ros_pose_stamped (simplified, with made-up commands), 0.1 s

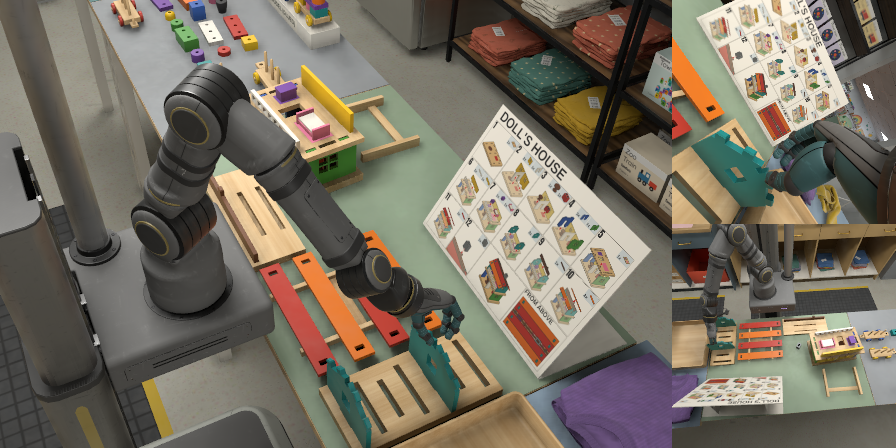R 381 -279 146, 9 -24 -97, 100 2 9, 17, tips 13 24 105, 20 54 105, 5 54 105. Base. Camera -86 -856 1103, 32 64 -70, 90 -44 0
pose: {position: {x: 0.3814, y: -0.2787, z: 0.1462}, orientation: {x: 0.697, y: 0.705, z: -0.055, w: 0.117}}
gripper: {position: 0.0172}
thumb: {thumb_x: 0.0131, thumb_y: 0.0244, thumb_z: 0.1046}
index: {index_x: 0.0201, index_y: 0.0543, index_z: 0.1055}
middle: {middle_x: 0.0054, middle_y: 0.0541, middle_z: 0.1053}
base: {forward: 0.0000, left: 0.0000, turn_left: 0.000}

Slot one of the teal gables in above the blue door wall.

pose: {position: {x: 0.3815, y: -0.2787, z: 0.1458}, orientation: {x: 0.697, y: 0.705, z: -0.056, w: 0.118}}
gripper: {position: 0.0169}
thumb: {thumb_x: 0.0131, thumb_y: 0.0246, thumb_z: 0.1046}
middle: {middle_x: 0.0053, middle_y: 0.0541, middle_z: 0.1057}
base: {forward: 0.0000, left: -0.0001, turn_left: 0.000}
